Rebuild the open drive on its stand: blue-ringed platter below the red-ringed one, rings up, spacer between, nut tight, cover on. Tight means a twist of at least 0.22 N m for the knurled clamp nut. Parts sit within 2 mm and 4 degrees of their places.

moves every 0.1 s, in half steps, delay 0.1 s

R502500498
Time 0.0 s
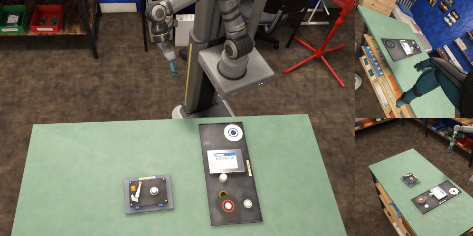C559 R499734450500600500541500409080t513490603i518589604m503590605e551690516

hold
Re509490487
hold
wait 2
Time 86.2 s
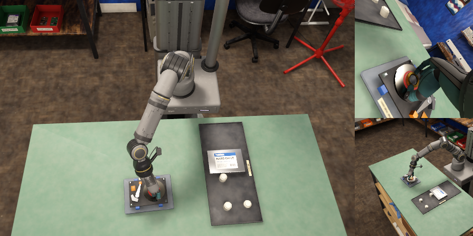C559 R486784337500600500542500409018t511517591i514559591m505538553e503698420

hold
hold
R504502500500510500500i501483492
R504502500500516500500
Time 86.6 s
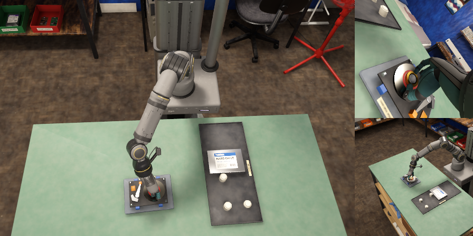C559 R486784336500600499541499409018t514518591i516559592m505538553e503698420

R504502500500516500500
hold
hold
hold
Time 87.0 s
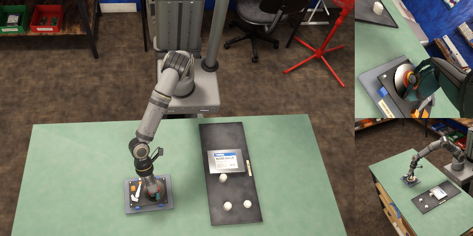C559 R486784337500600499535499406018t512518591i516559592m505538553e504697420

R500500500500500500500
hold
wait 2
R500500500500500500500t507517493
hold
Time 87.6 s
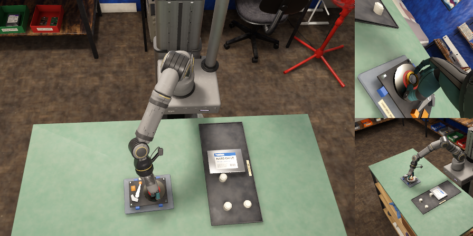C559 R486784337500600499535499406018t513518591i516559592m505538553e504697421

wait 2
Rt507516494
Rt504508498i500492497
Rt500499500i500499500
Ri500501500
Rt500498500i500502500
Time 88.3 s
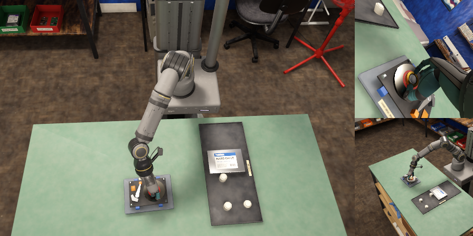C559 R486784337500600499536499407018t513518591i516559592m505538553e504697420

Rt500497500i500503500
Rt500496500i500504500
Rt499493500i499508500m500499504
Ri498508500m500499506
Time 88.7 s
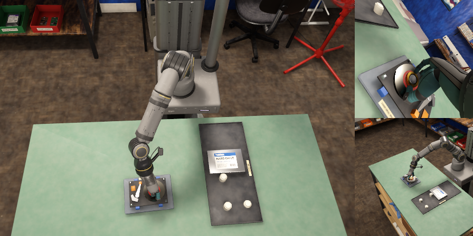C559 R486784337500600499535499406024t512514591i516563592m505538553e504697421

Rt499495499i498507499m500499506
Rt501497499i498501499m500500505
Ri499498500m500500504
hold
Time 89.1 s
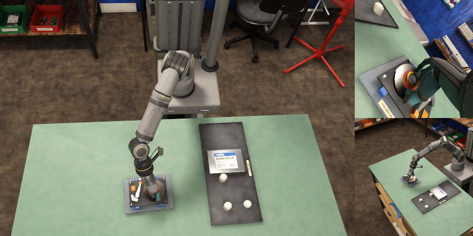C559 R486784337500600499535499406031t512509591i514569591m505536560e504697421

hold
Rt502499499
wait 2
R502484500502504500500
R504466500t501500499
R504454498t500501500
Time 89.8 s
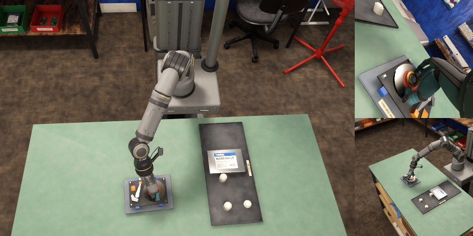C559 R486784337500600500535500406030t513510591i513567592m505536562e504697421

R502454498t500502500
R500464498
R498474500
R500484500
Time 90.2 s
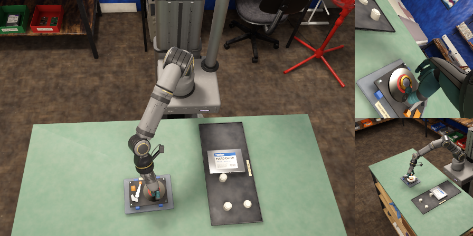C559 R486777336500600500534500406028t513511591i513567592m505536562e506695423

hold
hold
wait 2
Rt500497503i499506502m500501504
Rt501486509i500520504m499509519
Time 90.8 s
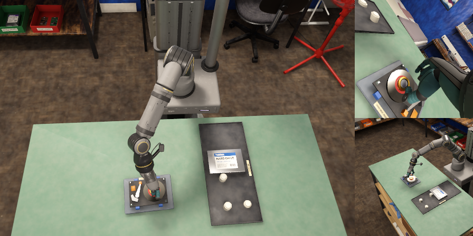C559 R487775337500600500534500406028t513511591i513567592m505536562e506694424

Rt501474508i503534501m498539534
Rt500465500i504534497m498566527
Rt499469491i505522495m499566510
Ri503512495m500544495
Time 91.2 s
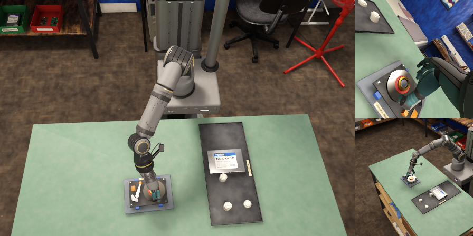C559 R487775337500600500534500406080t514489600i515598595m503566596e506694424

hold
Rt499498496
R500498500500498500500t500502502i500498502m500498502
R506498503500492500500t500502501i500498501m500499501
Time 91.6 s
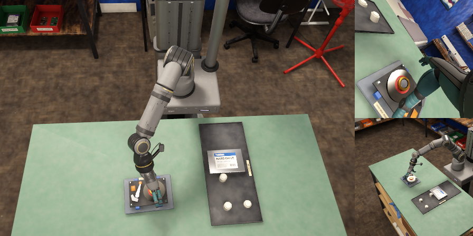C559 R487775337500600500534500406080t513469590i518610590m503610591e506694424

R517498508500482500500t500508506i500494504m500496502
R528498513500470500500t500501500i500499500m500499500
R536496514500460500500t500507504i500496503m500497501
R538496516500454500500t500498499i500501500m500500501
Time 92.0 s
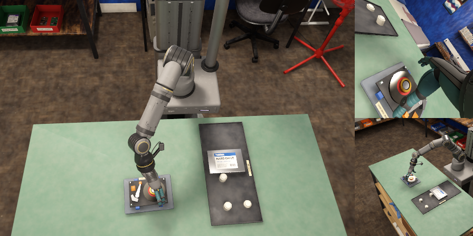C559 R489774338500600500542500409080t513474593i518606593m503607593e506694424

R540496518500452500500t500501501i500499501
R540498518500452500500t500496498i500502499m500501500
R540496518502452500500
R540496518502452498500
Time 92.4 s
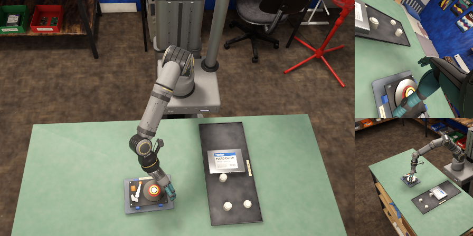C559 R496774341500600500565500424080t513474594i518605593m503607594e505694424

R540498518502450498500
R540498516500450500500
R538498516500452500500
R538496516500452500500
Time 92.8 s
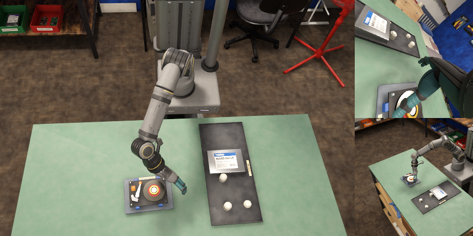C559 R502773344500600500584500445080t513472592i518607592m503607594e504696422

R538498516500452500500
R538498516500450500500
R536498516500450500500
R536498516502452498500
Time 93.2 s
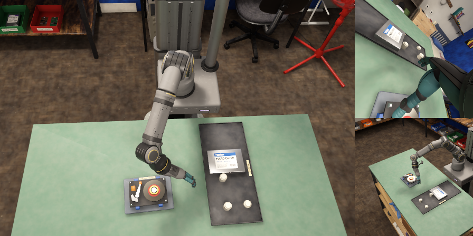C559 R509773346499600500596500471080t513472592i518607592m503607594e504697421

R536498514502452500500
R534498514502452500500e514516482
R536498516500452500500e516516482
R540498518500452500500
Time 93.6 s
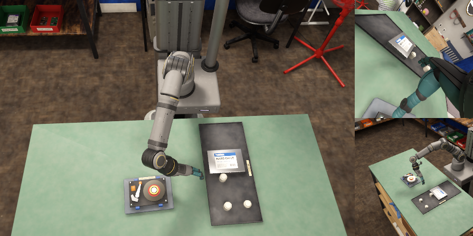C559 R515773349500600500600500499080t513472592i518607592m503607594e506700418

R549498521500452498500
R557498524502452498500
R563498527502452498500
R566500529504450500500
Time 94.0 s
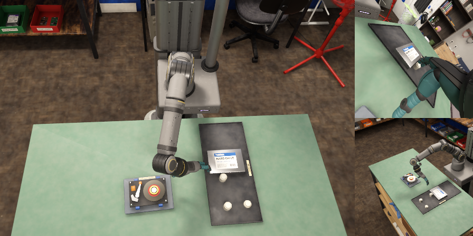C559 R523773352500600500596500527080t513472592i518607592m503607594e509702416

R566500529502450500500
R563500527502452498500
R559500526502452498500
R557502524504452498500
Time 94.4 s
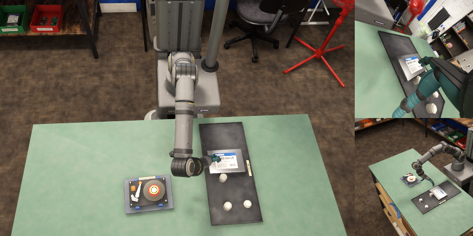C559 R534773357501600501584499554080t513472592i518607592m503607594e513703414

R553504522504452500500
R553504522502452498500
R551504523502452498500
R551502523502450498500
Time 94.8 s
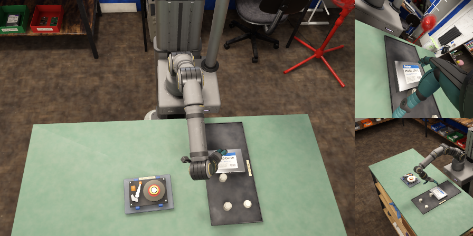C559 R543773361501600503566497575080t513472592i518607592m503607594e518706412

R551502521502450500500
R549502521502452500500
R549504521502452498500
R544508519502452498500
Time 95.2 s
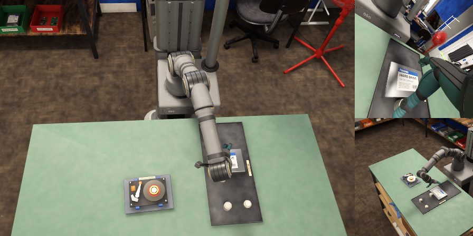C559 R552774365500600504542496591080t513472592i518607592m503607594e523710411

R540512518502452498500
R532518515502454500500
R525524511502456500500
R517524506502464500500
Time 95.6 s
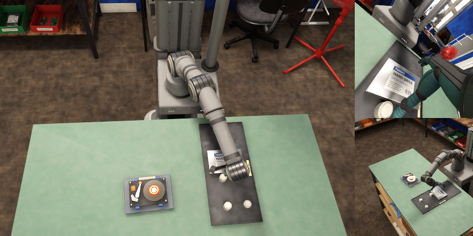C559 R559776368500600506515495599080t513472592i518607592m503607594e529714410

R508522503502472500500
R502516502500480498500
R500512502500488498500
R498506500500494500500
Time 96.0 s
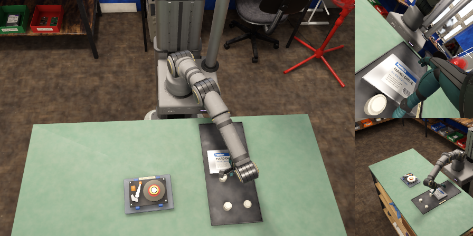C559 R562780369499600507496493600080t513472592i518607592m503607594e533719409

hold
hold
R498500500
hold
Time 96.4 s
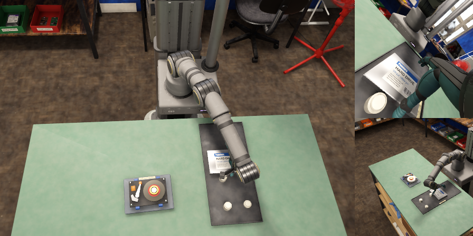C559 R561781369499600507494493600080t513472592i518607592m503607594e533719409

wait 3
R498498500
hold
hold
R496510500
R496522498
R496530498
R496530498
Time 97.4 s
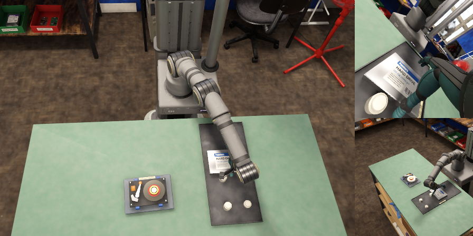C559 R561782369499600507494493600080t513472592i518607592m503607594e533720408

R496526500
R496524500e508506499
R498520500
R500516500
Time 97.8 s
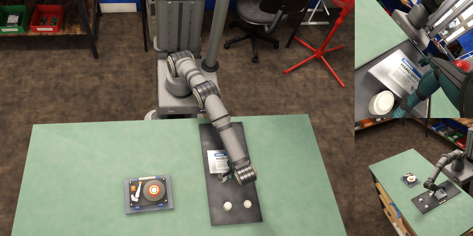C559 R561787369499600507494493600080t513472592i518607592m503607594e533721408

R500512500
R498510500
hold
hold
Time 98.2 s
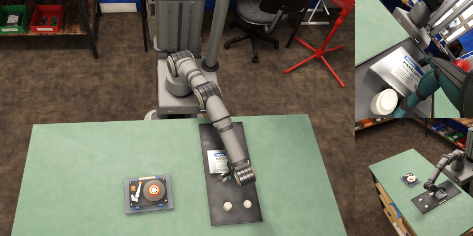C559 R561790369499600507494493600080t513472592i518607592m503607594e534722408

hold
Rt500505504i500495504m500496504
hold
Rm500495504
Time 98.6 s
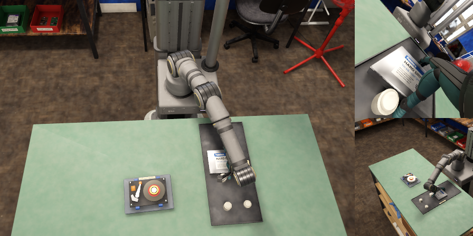C559 R561790369499600507494493600080t513473594i518605594m503606595e534722408

Ri500495504m500494504
Rt500502501i501500500m500494504
Ri500500499m500495504
Rt500503501m500494503
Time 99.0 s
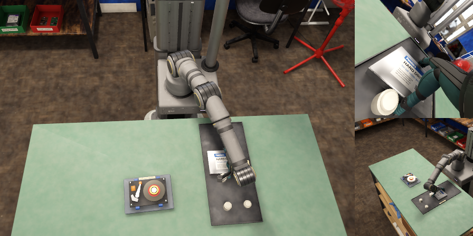C559 R561790369499600507494493600080t513477596i518602597m503599600e534722408

Rt500503502i500501499m500499500
Rt500503502i500502499m500501499
Rt500504502
Rt500503501i500499500m500497501
Rt500504502i500497502m500495502
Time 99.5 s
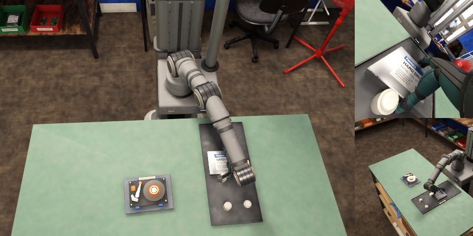C559 R561790369499600507494493600080t513482599i518603595m503598601e534722408

Rt500503501
Rt500504502i500497502
Rt500506502i500497501m500496501
Rt500506502i500497501m500495501
Rt500507503i500497502
Ri500497502m500494502
Rt500507503i500496502m500493502
Rt501509503i500495502m500492502
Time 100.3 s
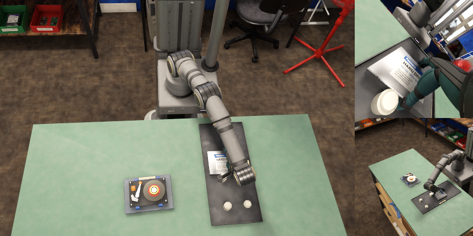C559 R561790369499600507494493600080t512485600i518598598m503596602e534722408

R498500498500500498500t501511503i500494502m500491502
R498496498t501512503
R498490498t501513504i500494503m500490503
R498478500
R498464500
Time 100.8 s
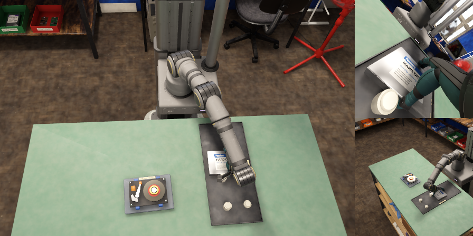C559 R561789369500600507493493600080t514486601i518597599m503595603e534722408

R498456500
R498452500
R500452500
R498450500t498513503i499494502m501491501
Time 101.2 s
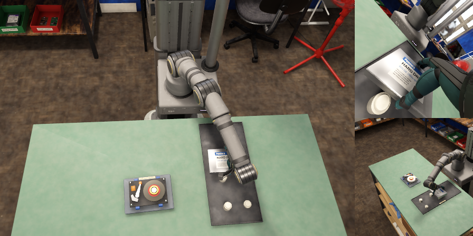C559 R561782369500600506494494600080t514486601i518597599m503595603e533719409

R494454499
R488456497
R485464496500506500500
R483472494500514502500
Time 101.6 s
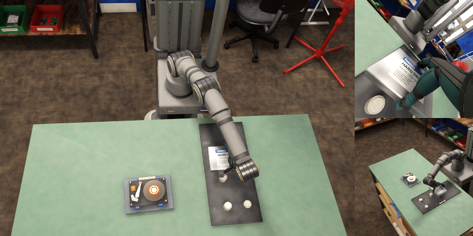C559 R560775369500600506494494600080t513486601i518596599m503595603e533717409

R477478490500526502500
R471482489498536502500
R464488488498544500500
R458490486498546500500
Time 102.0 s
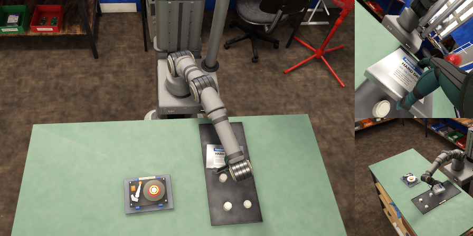C559 R556771367500600506509494599080t513486601i518596599m503595603e530715410

R456492483498548500500
R454494483498548502500
R454496483498548502500
R454494483498548502500
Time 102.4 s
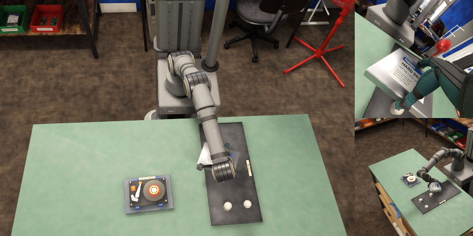C559 R549770364500600505536496593080t513486601i518596599m503595603e524710410

R454494483498548500500
R454494483498548500500
R454494483498548500500
R452494483498548500500
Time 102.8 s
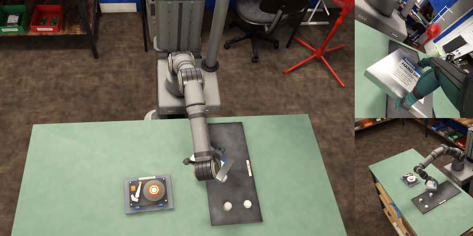C559 R542770361501600503561497579080t513486601i518596599m503595603e518707412

R454496483498546502500e479482514
R454496483498546502500e483484514
R454496483498548502500
R454496483498548500500t501513503i500494502
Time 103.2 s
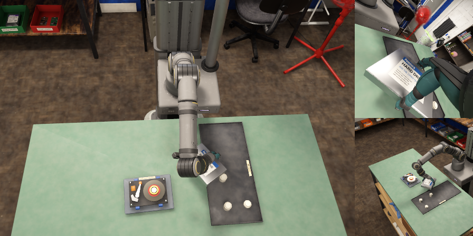C559 R534769358501600502580498560080t513486601i518596599m503595603e514703414

R454496483498548500500
R454496483498548500500
R456496483498548502500
R454496483498548502500
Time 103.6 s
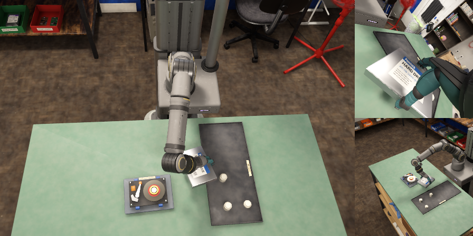C559 R527769355501600501594499535080t514486601i518597599m503595603e510701417

R454498483498548500500
R452498483498548500500
R452498483498548498500t498512503m500491502
R450498481498546498500
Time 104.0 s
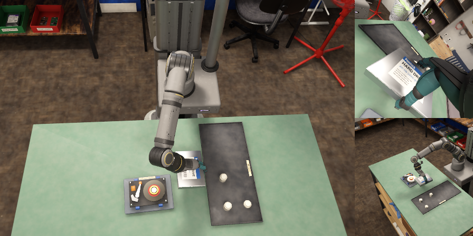C559 R519769352500600500600500507080t514486601i518597599m503595603e507698420

R450500481500546498500
R450500481500548498500
R450500481500548498500
R450500481498548498500
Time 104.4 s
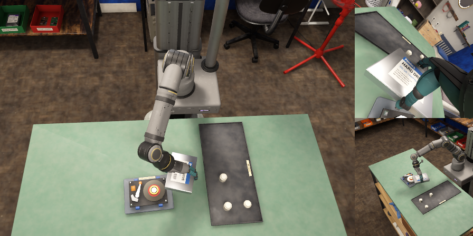C559 R511769349501600499598499479080t513486601i518596599m503595603e505696422

R450500481498548498500
R450500481498548500500
R452500481498548498500
R452502481498548498500
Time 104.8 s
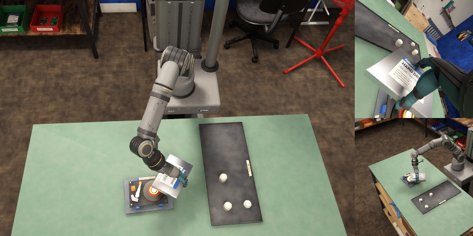C559 R502770346501600498588498453080t513486601i518596599m503595603e503695424

R449502479498548498500
R447502480498548498500
R450502481498548498500
R452502481498548498500
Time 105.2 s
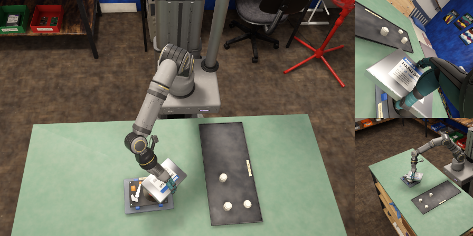C559 R494770342502600496571496430080t513486601i518596599m503595603e502694425

R452502481500548498500e508498501
R452502481500548498500
R454504481498548500500
R456506483498548500500
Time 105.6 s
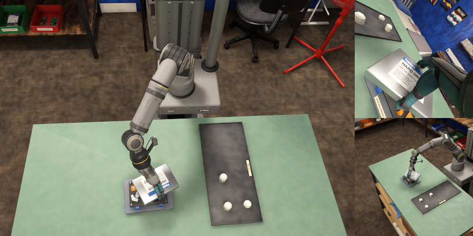C559 R486771339502600496549495413080t513486601i518596599m503595603e503694425

R462512486498546500500
R471516489498542498500
R481518494498536498500
R490518497500528500500
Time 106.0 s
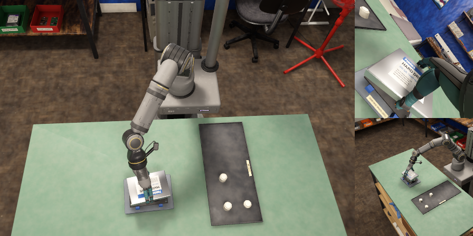C559 R480773336501600494525494403080t513486601i518596599m503595603e504694425

R494514499500520500500t500512503
R496512498500512500500
hold
hold
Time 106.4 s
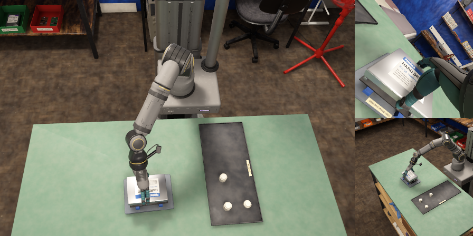C559 R478776336501600494513494401080t513486601i518596599m503595603e505694425

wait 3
R500504500502500496500
R500510500501500490500
R500516500503500488500
R500516500503500488500i499493503
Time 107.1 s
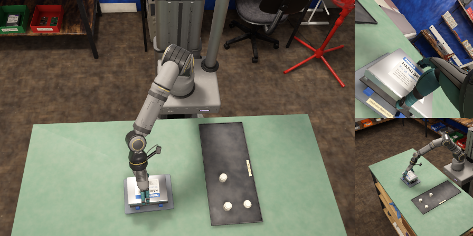C559 R479777336503600494513494401080t513486601i518596599m503595603e504694424

R500516502
R500514500
R498514500500500498500
R500512500
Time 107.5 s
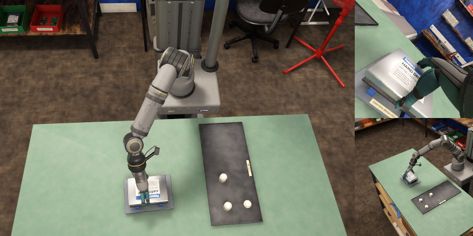C559 R479780336508600496512495401080t513486601i517597599m503595603e503696423

R500512500
R500510500
R500510500
R500508500t500509502i500494502m501493501
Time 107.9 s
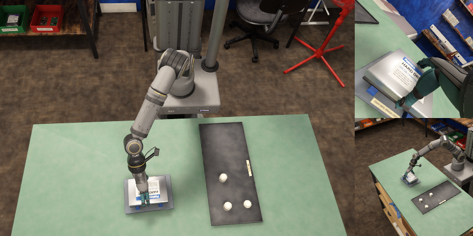C559 R479782336509600496513494401080t513486601i517597599m503595603e502697422

Rt500503501i500498501m500498501
Rt500499500i500501500m500501500
R500502500t500498499i500501499m500501499
Rt498498499i500502498m500502498
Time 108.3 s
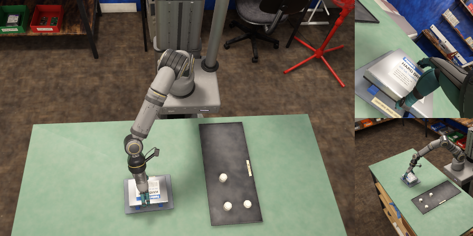C559 R479783336508600495513494401080t513485600i518598599m503596603e502697422

Rt502498499i500502498m500502498
Rt504494496i500506495m500507495
Rt503490494i500507495m500508494
Rt498492495i500505497
